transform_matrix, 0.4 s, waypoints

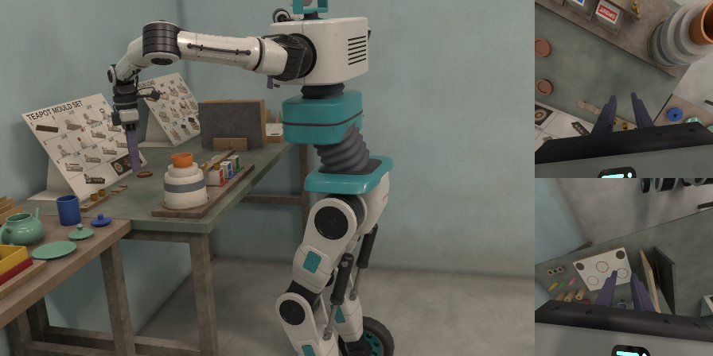R 406 -420 235, 21 -5 -98, 26 97 0, 31. L 497 332 106, -1 -1 -100, -71 70 1, 34. Base. Camera -534 1506 496, 44 -85 -29, -90 -44 -6
right matrix: -0.944 0.258 0.205 0.406 0.253 0.966 -0.052 -0.420 -0.212 0.003 -0.977 0.235; gripper: 0.031
left matrix: -0.701 -0.713 -0.015 0.497 -0.713 0.701 -0.006 0.332 0.014 0.006 -1.000 0.106; gripper: 0.034
base: 0.000 0.000 0.000

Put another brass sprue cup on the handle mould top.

right matrix: -0.944 0.258 0.205 0.406 0.253 0.966 -0.051 -0.420 -0.211 0.003 -0.977 0.235
left matrix: -0.457 -0.889 -0.002 0.585 -0.889 0.457 0.001 0.404 0.000 0.003 -1.000 0.081
